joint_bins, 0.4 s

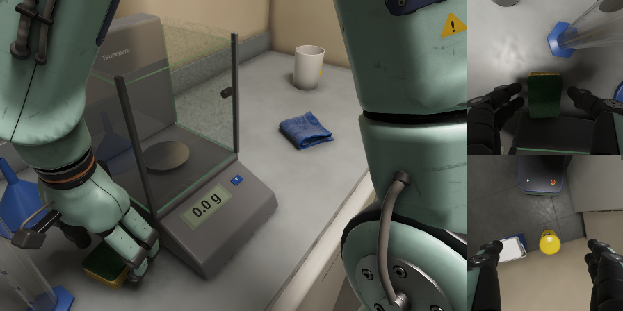R joints -32 44 4 79 -44 84 -69, 571 75 177, 0 0 -100, 0 100 0, 152, tips 0 -92 177, 15 90 178, -15 90 178. L joints 97 3 -40 133 32 39 127, -174 531 43, 2 11 -99, -61 79 8, 83, tips 0 54 177, 15 -53 178, -15 -52 178. Torso joints 528. Camera -151 184 444, 40 68 -61, 86 -51 -2

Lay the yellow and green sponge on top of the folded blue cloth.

128 128 128 128 128 128 128 255 128 128 128 128 128 128 128 128 128 129 134 129 129 141 126 117 139 128 128 128 128 128 128 128 128 128 128
